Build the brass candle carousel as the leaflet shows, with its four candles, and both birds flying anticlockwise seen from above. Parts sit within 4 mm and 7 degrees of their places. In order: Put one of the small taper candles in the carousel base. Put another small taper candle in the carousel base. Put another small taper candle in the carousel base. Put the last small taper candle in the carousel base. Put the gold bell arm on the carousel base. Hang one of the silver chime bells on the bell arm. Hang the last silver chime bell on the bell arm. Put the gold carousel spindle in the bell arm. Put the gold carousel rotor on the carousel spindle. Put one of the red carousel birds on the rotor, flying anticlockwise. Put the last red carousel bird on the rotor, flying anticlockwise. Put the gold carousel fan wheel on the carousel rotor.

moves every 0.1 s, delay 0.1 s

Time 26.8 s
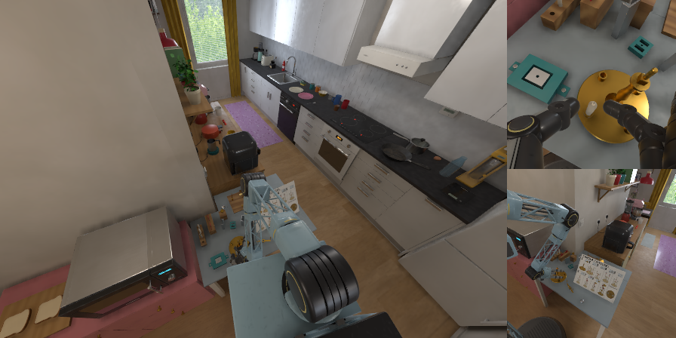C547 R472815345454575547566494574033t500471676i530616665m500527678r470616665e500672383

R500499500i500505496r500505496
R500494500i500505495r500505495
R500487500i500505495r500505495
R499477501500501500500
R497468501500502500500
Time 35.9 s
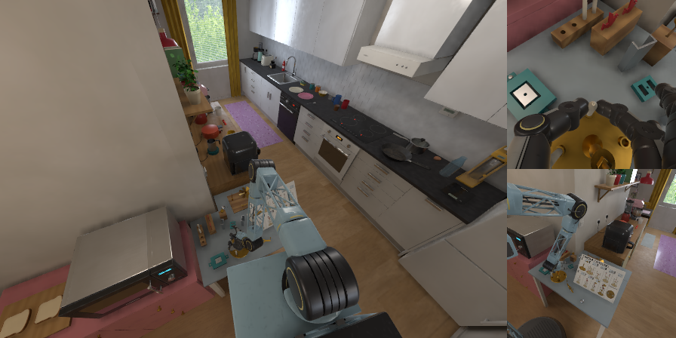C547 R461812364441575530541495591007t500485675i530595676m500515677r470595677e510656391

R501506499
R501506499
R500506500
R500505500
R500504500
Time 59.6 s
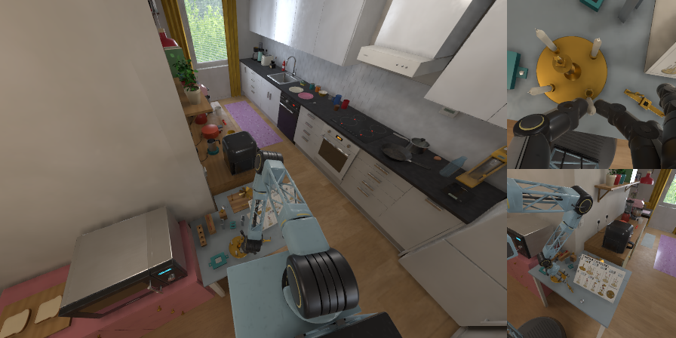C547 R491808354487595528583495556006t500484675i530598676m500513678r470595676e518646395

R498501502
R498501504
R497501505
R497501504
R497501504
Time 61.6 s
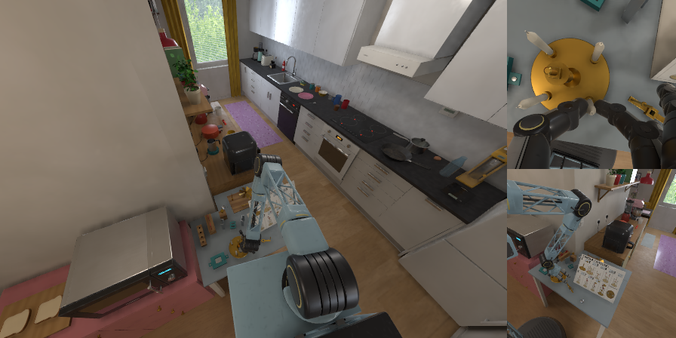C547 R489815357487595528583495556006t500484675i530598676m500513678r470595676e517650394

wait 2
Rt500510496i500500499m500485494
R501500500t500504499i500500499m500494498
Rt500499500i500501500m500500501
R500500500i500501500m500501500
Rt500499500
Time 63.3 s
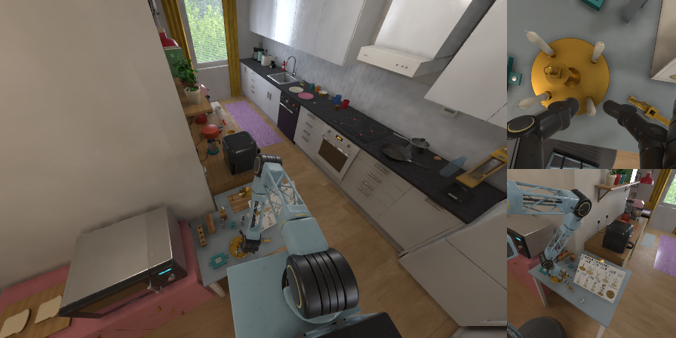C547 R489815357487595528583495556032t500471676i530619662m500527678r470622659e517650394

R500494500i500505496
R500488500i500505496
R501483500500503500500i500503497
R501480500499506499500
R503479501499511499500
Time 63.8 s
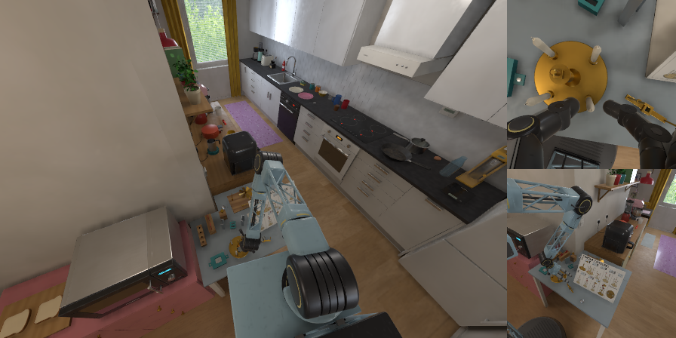C547 R489809357487595528584495554032t500471676i530623658m500527678r470625657e518646395

R505480503498516499500
R510484505497519499500
R512487506497520499500
R514490506497520499500
R513492506497520499500
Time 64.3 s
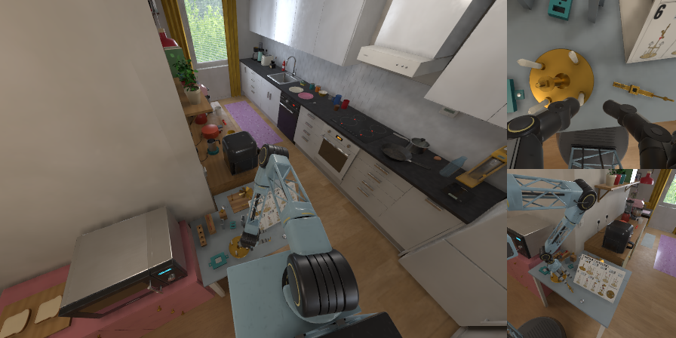C547 R494801359497596526596495527032t500471676i530624657m500527678r470625657e523638397

R514495507497520499500
R514496507497520499500
R514497506497519500500
R513498506497518500500
R512499505498516500500
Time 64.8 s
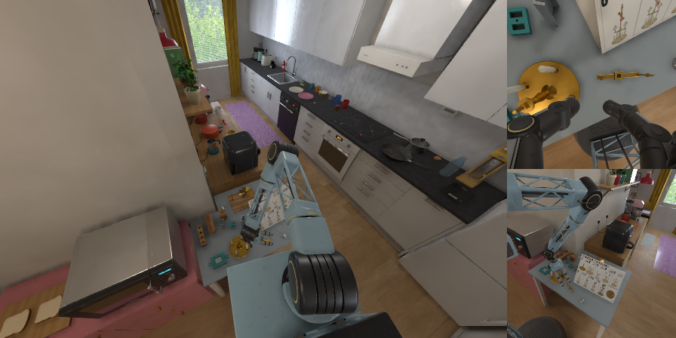C547 R501799362506598520600495493032t500471676i530624657m500527678r470625657e534635398

R509499505498514500500
R505500503499509500500
hold
hold
hold
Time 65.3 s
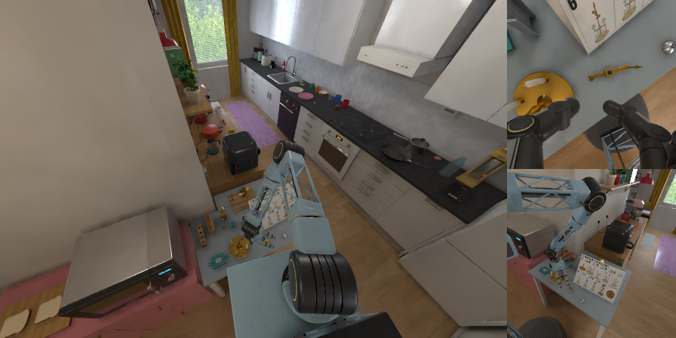C547 R504798363509598517597495476032t500471676i530624657m500527678r470625657e541634398

Rt500498501m500502501
Rt500486505m500514504
Rt500463507m500535506
Rt500448502m500553501
Rt500447495m500550496
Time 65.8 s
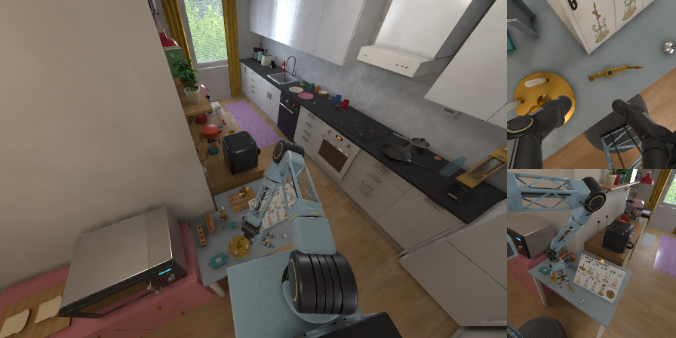C547 R504798363509598517597495477075t500451682i530624657m500549684r470625657e541634398

Rt500464493
Rt500482495
Rt500493497
hold
R501499500499501500500t500501499m500498500
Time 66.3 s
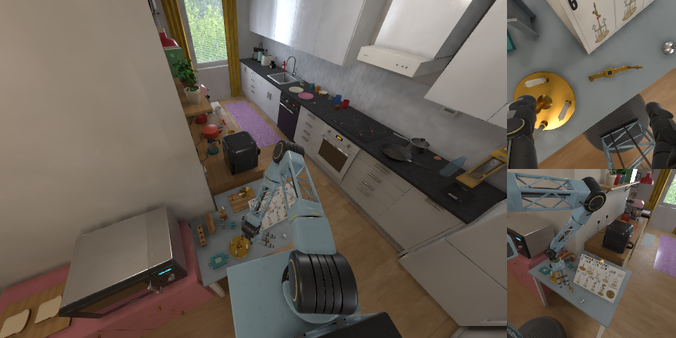C547 R504798363509598517597495477152t500409677i530624657m500590678r470625657e541634398

R502497500499503501500t500505500m500494500
R504496502499505501500t500508500m500491500
R508496503499508500500t500510499m500490499
R511498505499511500500t500510499m500490499
R513501506498515501500t500509499m500490499
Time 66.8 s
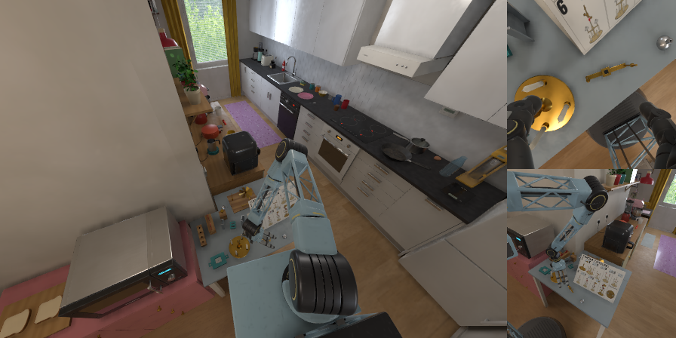C547 R506797364510598515595495468137t500418676i530624657m500579678r470625657e544633398

R515502506497517501500t500507500m500490500
R515503506497518501500t500506500m500489500
R513503506498518502500t500507500m500489500
R512504506498519502500t500507500m500489500
R513504506498519502500t500508500m500489500
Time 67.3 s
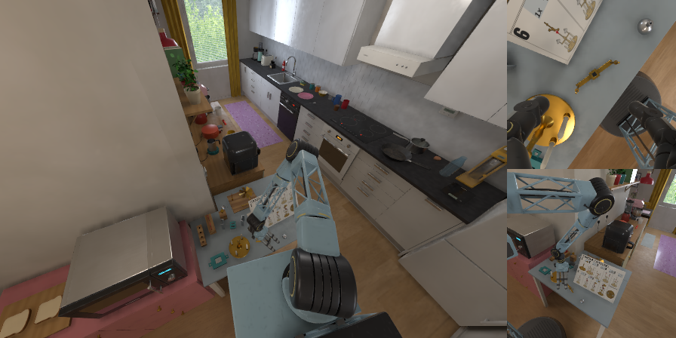C547 R513798367511599507581495441111t500429676i530624657m500562678r470625657e557633398

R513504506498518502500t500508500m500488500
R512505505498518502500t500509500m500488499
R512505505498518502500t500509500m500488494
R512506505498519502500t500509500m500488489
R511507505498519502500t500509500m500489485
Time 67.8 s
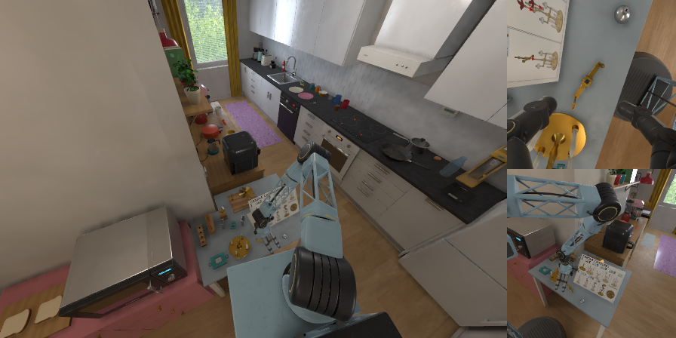C547 R519801370509600500558495419081t500440676i530624657m500544675r470625657e570636395

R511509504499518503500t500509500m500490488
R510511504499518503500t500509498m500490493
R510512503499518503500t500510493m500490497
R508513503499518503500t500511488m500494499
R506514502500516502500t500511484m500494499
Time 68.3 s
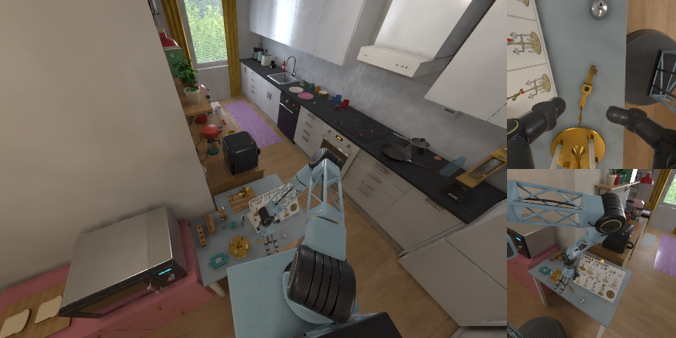C547 R524806372504600496529494404051t500454673i530624657m500528660r470625657e584642391

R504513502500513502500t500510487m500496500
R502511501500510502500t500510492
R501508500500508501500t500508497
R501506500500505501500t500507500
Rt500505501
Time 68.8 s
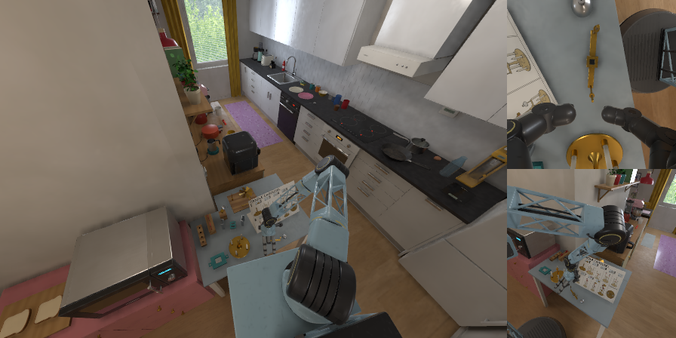C547 R525812372501600494509494401031t500469657i530624657m500523660r470625657e592649386

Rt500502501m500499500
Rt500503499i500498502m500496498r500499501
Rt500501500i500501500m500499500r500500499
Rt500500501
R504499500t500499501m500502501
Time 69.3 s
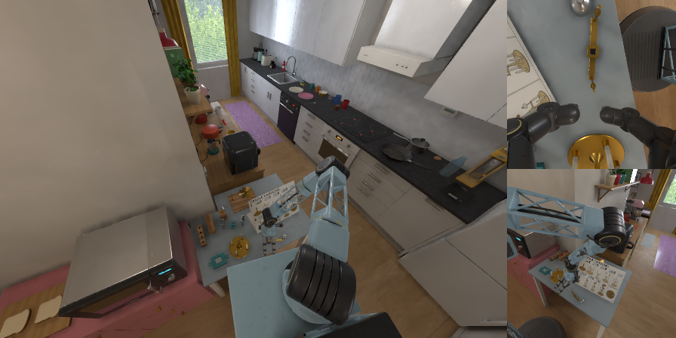C547 R526812372500600495508495400025t500473657i530625657m500521659r470623659e593650386

R510497500t500498500m500504500r500503497
R519501500t500498500m500506500r500503497
R527509500r500503497
R527520500
R520526500t500499500r500503497
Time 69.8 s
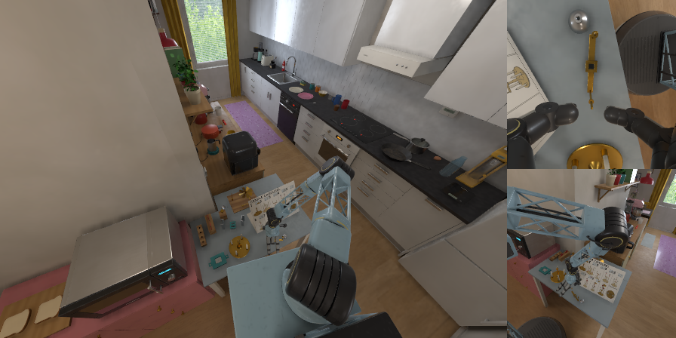C547 R534814373500600495508495400032t500471658i530624658m500527660r470619662e597649384

R511524499r500503497
R505518500r500503497
R502510500r500503497
R500504500r500505496
hold
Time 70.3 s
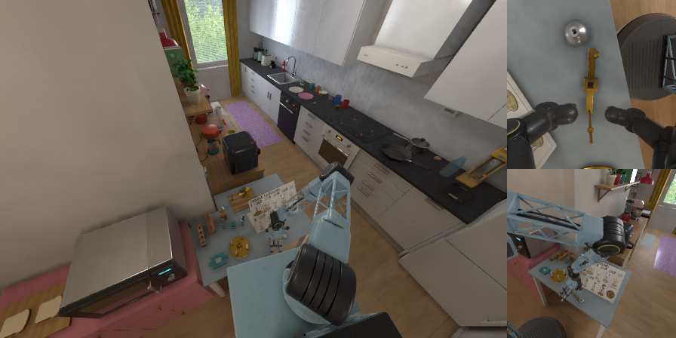C547 R538823372500600494508494401034t500470658i530624658m500527660r470616665e599656382

Rr500505496
Rr500505496
R500502500t500503500m500497500r500504496
R500506499t500505500m500495500
R500512499500500499500
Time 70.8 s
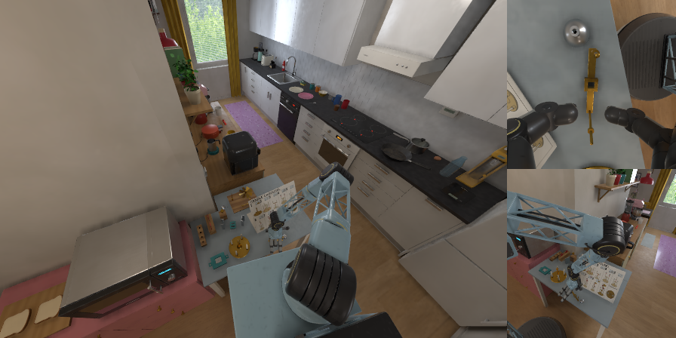C547 R538824373500600495508495400032t500471658i530624658m500526660r470621660e599656382

R500517500t500502499i500499500m500497499r500503497
R500519500t500499500i500501499m500499500r500504496
R500517500t500501500m500499500
R499513499t500501499i500502498m500495498r500504497
R500509501t500501500i500503497m500500501r500505496
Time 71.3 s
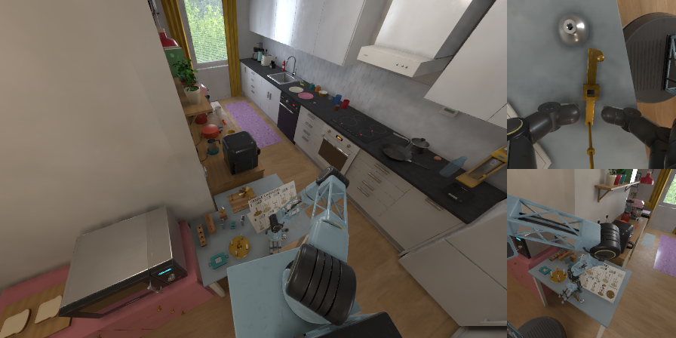C547 R538832372501600494508494401025t500474658i530622659m500522660r470620661e596663381

R500506500t500501500i500503497
Ri500505496m500502501
R500500500
Ri500503497
Rr500502498
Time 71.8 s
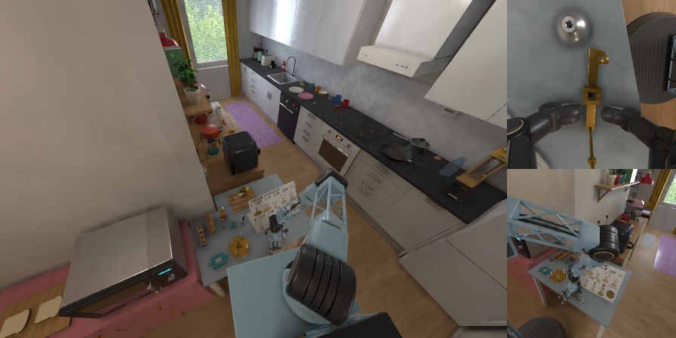C547 R538834372501600495508494401024t500475658i530625657m500522660r470623658e595665381

hold
R500501500
hold
R500502500
R500502500
R500503499
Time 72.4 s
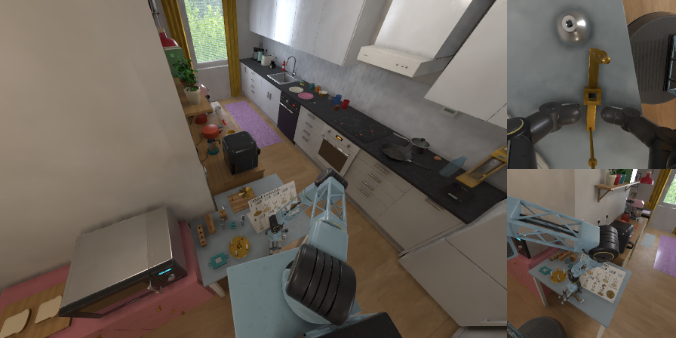C547 R538835372501600495508495400023t500475658i530625657m500522660r470623659e595666381

R500500500
hold
Rt500500501
R500500499
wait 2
Rt500502500m500498500r500502498
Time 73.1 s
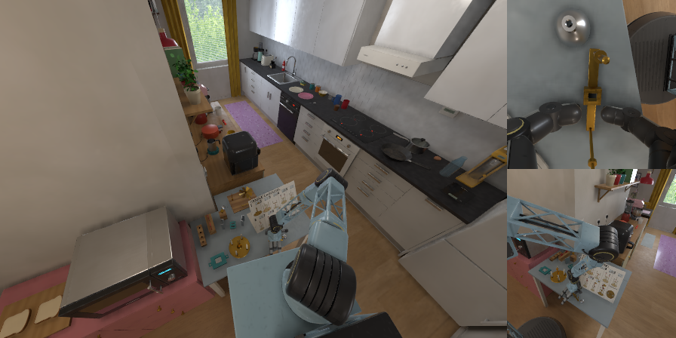C547 R538835372501600495508495400023t500475658i530625657m500522660r470623659e595666381

Rt500505500m500495500
hold
Rt500504500m500495500
Rt500503500m500495500
Rt500503500m500495500
Rt500503500m500495500
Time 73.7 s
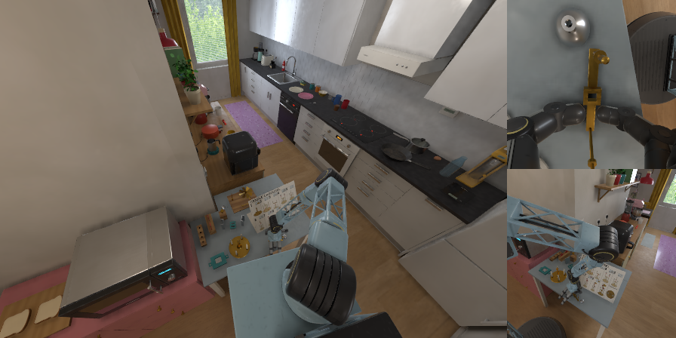C547 R538835372501600495508495400011t500481658i530625657m500515660r470622659e595666381

Rt500504500m500495500
Rt500504500m500495500
Rt500504500m500499500
Rt500501499i500499501m500496498r500502498
Rt500504496i500493506m500491494r500499501
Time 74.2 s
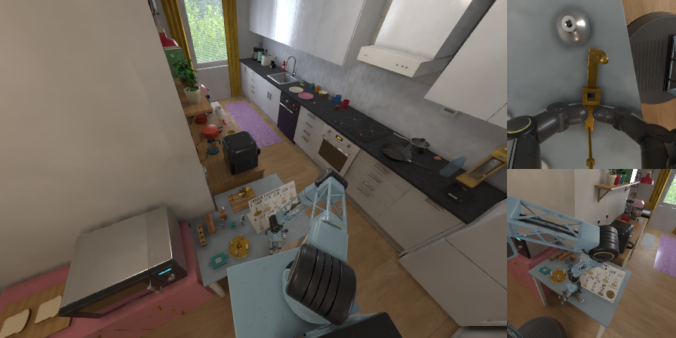C547 R538834372501600495508495400005t500484659i530625657m500512661r470622659e595666381

Rt500507495m500486491r500495504
Ri500493506r500492506
R500498500t500508496i500492506m500486492r500491507
R500493500i500492506r500492506
R500485500i500492506r500492505
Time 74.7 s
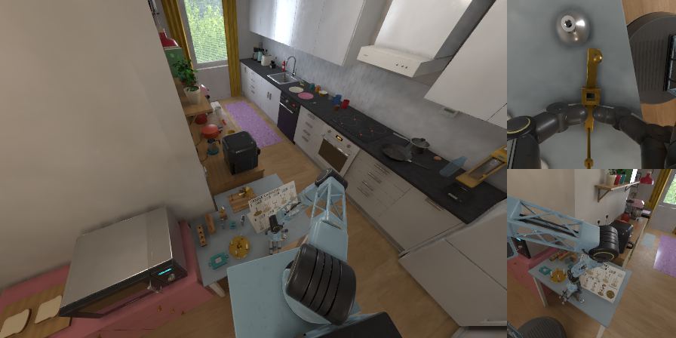C547 R538834372501600495508495400004t500483658i530615665m500511660r470614666e596666381

R500476500500499500500t500509495i500492505
R498467499500497500500i500492505r500496503
R497458500500496500500i500493504r500494504
R494452499500495500500i500493504r500494503
R491448498500494500500i500494503r500501499
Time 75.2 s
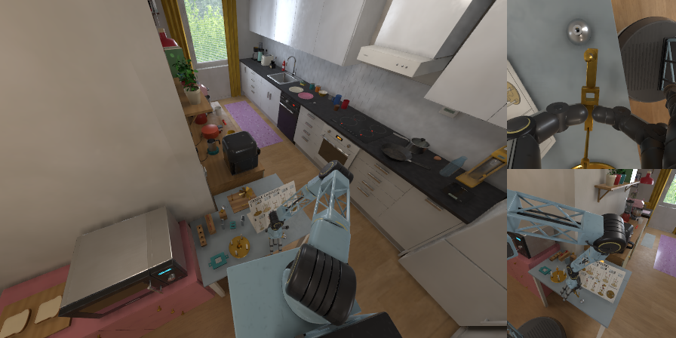C547 R537819372501600495512495401004t500483659i530604672m500511660r470604673e598654383

R486449496501493501500
R478452495501492501500i500496502
R470459493500492500500
R459472492500492500500t500509494i500496501
R451486490500492500500
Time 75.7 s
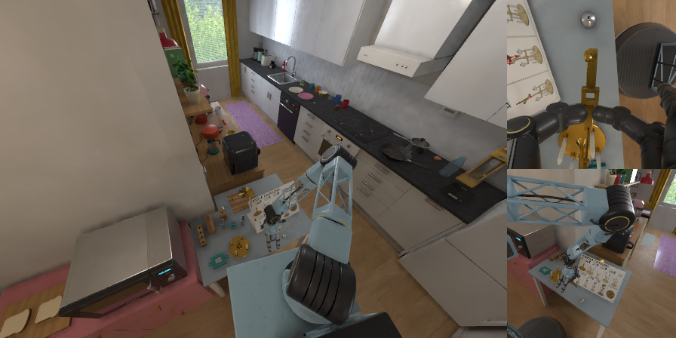C547 R527795370500600497525497403004t500483659i530597675m500511660r470603674e594634387

R447495488500492500500
R446498488500492500500e456514514
R446500488501492500500
R446500488501492501500
R446500488501493501500
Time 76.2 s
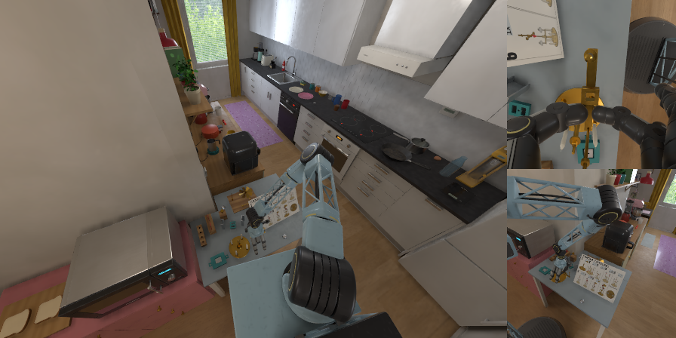C547 R501793364501600498539498408004t500483659i530595676m500511660r470603674e574637394

R448500489501493501500
R451501489501494501500
R456502490500495500500
R464503492500496500500
R473505494
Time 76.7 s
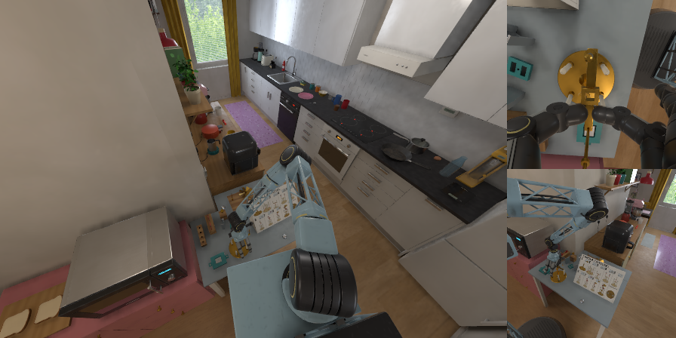C547 R476793359500600499548499412004t500483659i530595676m500511660r470603674e550643397

R483507497501498501500e488511499
R492506498e496509499
R497503499e499506499
hold
hold
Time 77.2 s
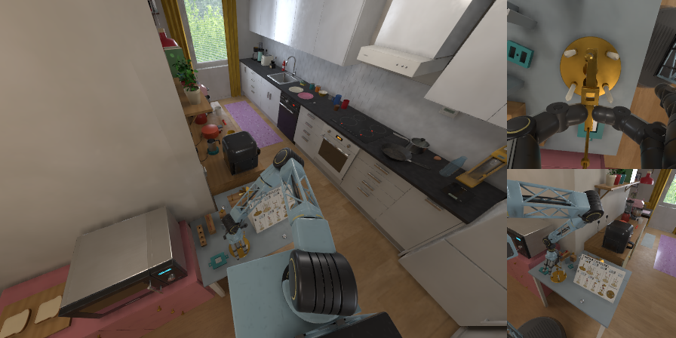C547 R469796357500600499550500414004t500483659i530595676m500511660r470603674e543647397

R501500500
hold
hold
hold
R502502501503500499500
R503503501505500499500
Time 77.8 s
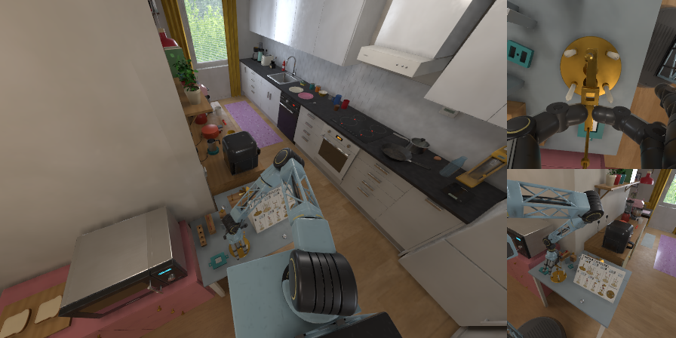C547 R470796357500600500550500414004t500483659i530595676m500511660r470603674e543647397

R502504500
R500504500
R500505500
R500505500
R500505500i500500501m500487493
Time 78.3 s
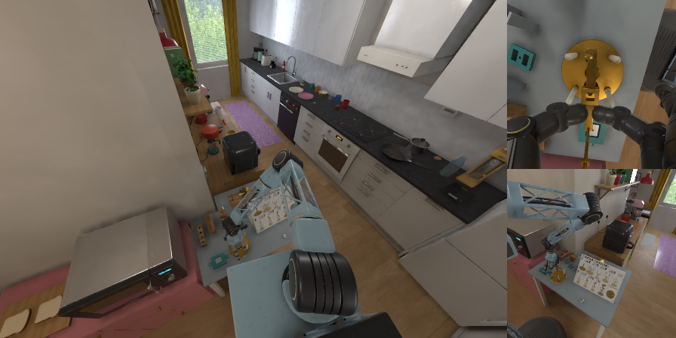C547 R470798358500600504550503414004t500483659i530595676m500511660r470603674e542650397

R500505500
R500505500
R500505500
hold
hold
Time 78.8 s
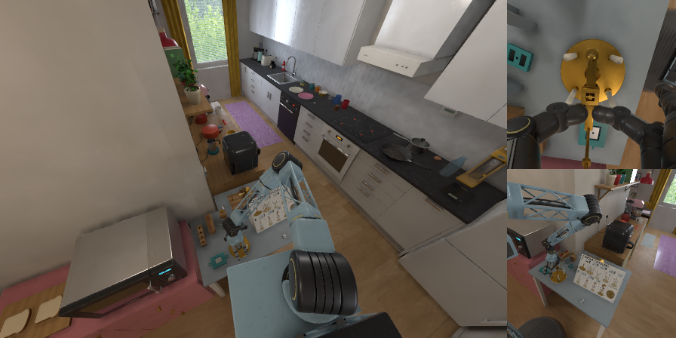C547 R470801358500600504550503414004t500483659i530595677m500511660r470603674e542652396

R501499500
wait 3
R500500500
hold
R499501500499500500500
hold
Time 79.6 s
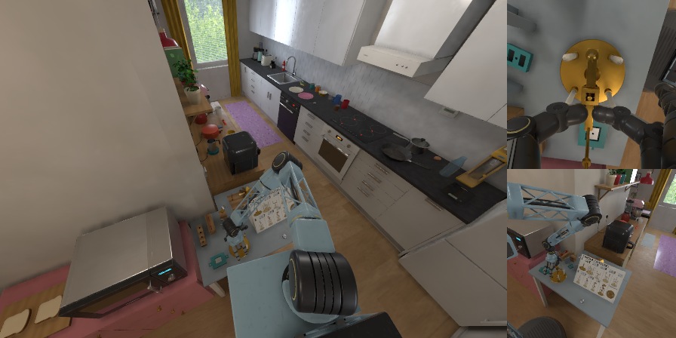C547 R470801358500600504550503414004t500483659i530595677m500511660r470603674e542652396

R500502500
hold
R501502500
R500501500
R500502500
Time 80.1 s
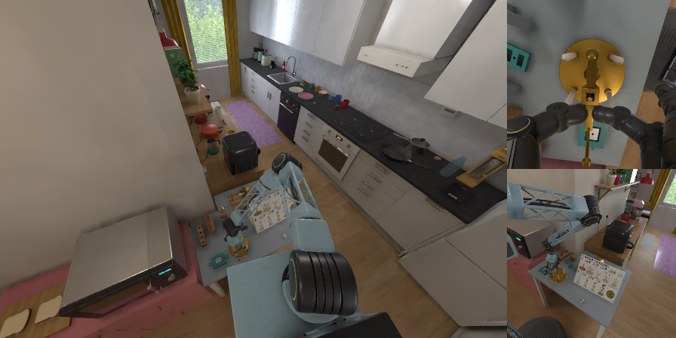C547 R470803358500600503550502414004t500483659i530595677m500511660r470603674e541652396

hold
R500502500
R500502500
R500504500
R500504500
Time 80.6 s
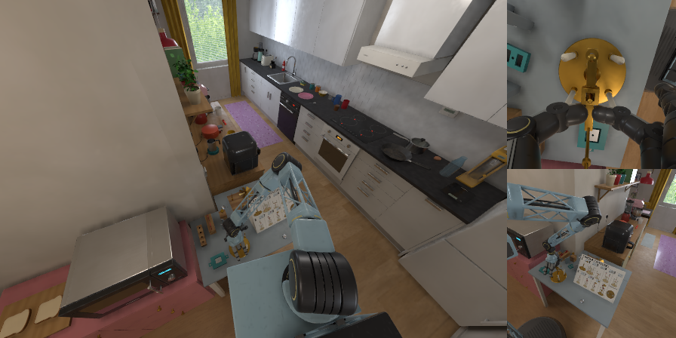C547 R470804358500600503550502414004t500483659i530595677m500511660r470603674e541653396

R500504499
R500504499
R501504500
R500499500
hold
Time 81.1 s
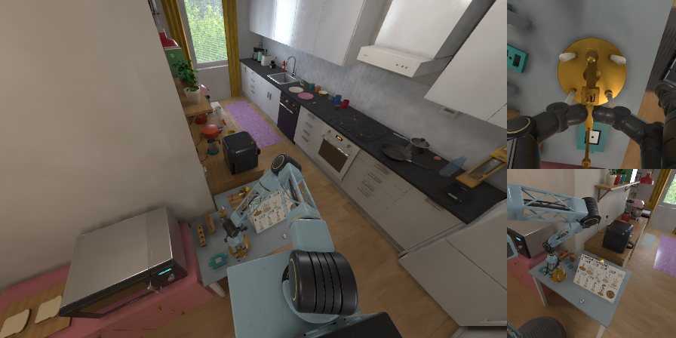C547 R470805358500600503550502414004t500483658i530595677m500511660r470603674e541655396

R500500500
hold
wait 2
Rt500508495m500489495
Rt500504498m500495498r500502499
Rt500499500m500500501r500501500
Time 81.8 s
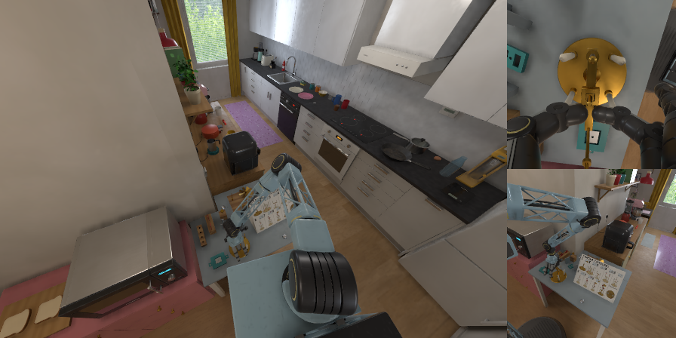C547 R470805358500600503550502414004t500483658i530595677m500511660r470603674e541655396

Rm500501500
Rt500499500
Rt500498500m500502500r500499500
Rt500497500i500505497m500504500r500503498
Rt500494500i500511494m500508500r500508495
Rt500492500i500517490m500510500r500515490
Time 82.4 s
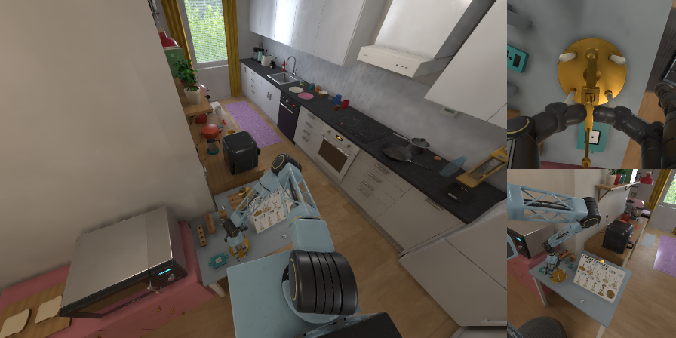C547 R470805358500600503550502414008t500481659i530596676m500512661r470603673e541655396

Rt500494499i500516490r500513491
Rt500497499i500516489r500509493
Ri500513491r500506495
Ri500510492m500501499r500505496
Rt500501500
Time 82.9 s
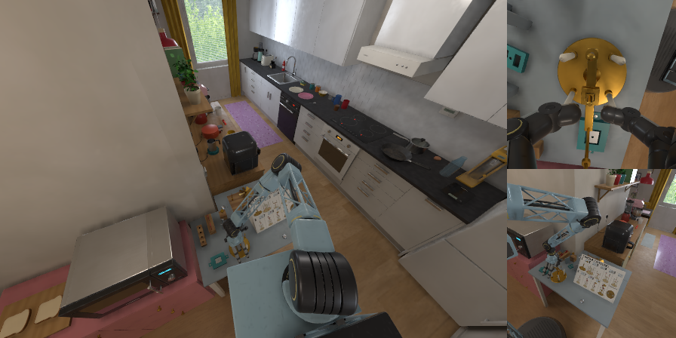C547 R470805358500600503550502414024t500475657i530619662m500522661r470617663e541655396

Rr500505496
Rr500504496
Ri500501499
R500499500r500503497
Rr500505496
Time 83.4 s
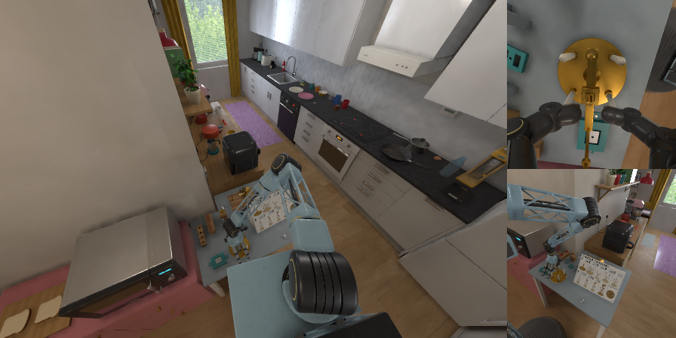C547 R470805358500600503550502414024t500475657i530624657m500523660r470621660e541655396

R500495500
R501489500r500503497
R503480499500499499500
R507474496500498499500
R519475490501496498500
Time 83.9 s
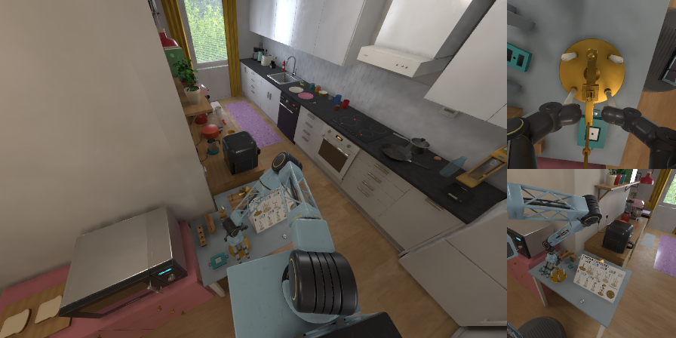C547 R471801358501600503551502414024t500476657i530624657m500523660r470625657e542651397

R534481483501494496500
R545489478502492495500
R549494478502491495500
R551498478502490494500
R553499481503489493500
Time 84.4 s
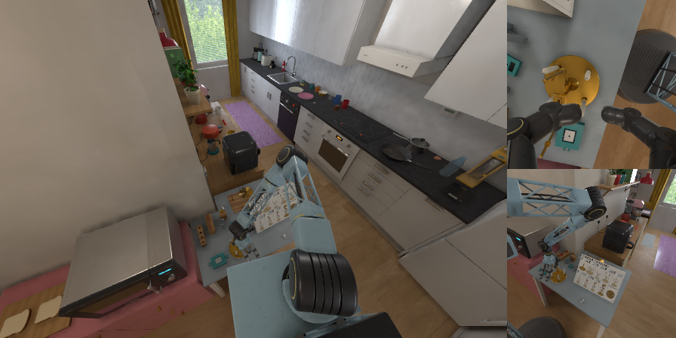C547 R488792350506600506560501420024t500476657i530624657m500523660r470625657e547643398

R554500486504488493500
R554500491505487493500
R555501498505486492500
R554501505506486492500
R552501514506485492500
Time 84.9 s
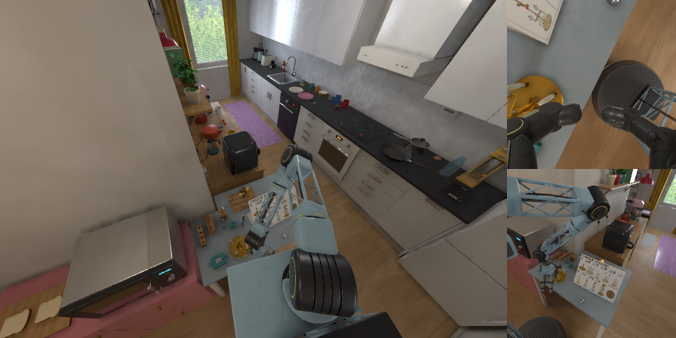C547 R515792344514598515576499435024t500476657i530625657m500523660r470625657e551641398

R550500521506485493500
R547500529507486493500
R544500534507487494500
R540501537507488494500
R538503540506488495500
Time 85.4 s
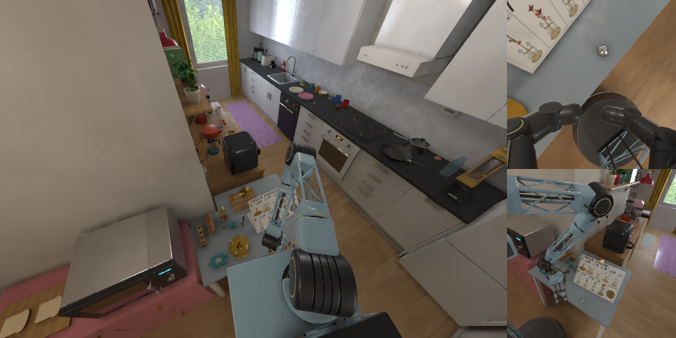C547 R540792355519593530590496456024t500476657i530625657m500523660r470625657e555636398

R534511539506489496500
R532521539506489496500
R525532531506490497500
R518539522506490497500
R510539512505492498500
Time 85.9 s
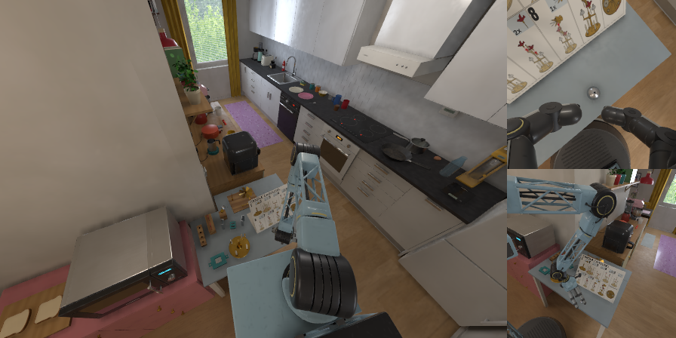C547 R556800375518588543596493475024t500476657i530625657m500523660r470625657e560637397

R505535506504494499500e495539495
R502527502503496499500e495530496
R500519500502497499500e496523496
R499510499e499514497
Re499505499
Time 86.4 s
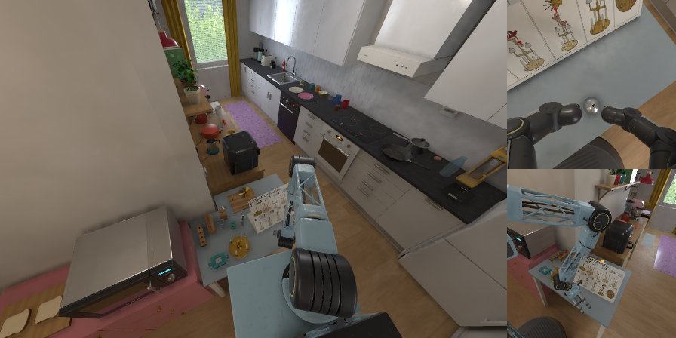C547 R560816379515585551598492484024t500476657i530625657m500523660r470625657e560654395

hold
hold
R500500500
R502502501
R505506502m500499500
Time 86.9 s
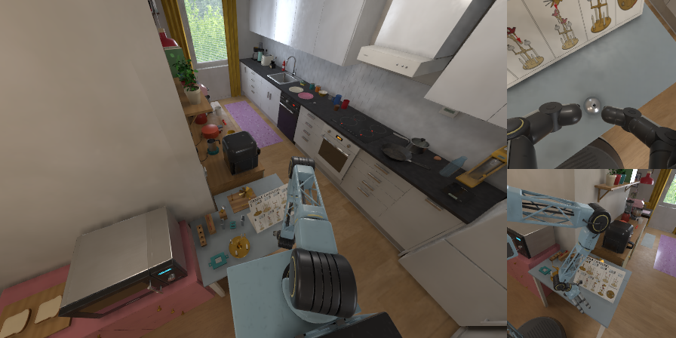C547 R559817379515585551598492484024t500476657i530625657m500523660r470625657e559655395

R507512503
R507519503
R505523502
R502522500
R500517500
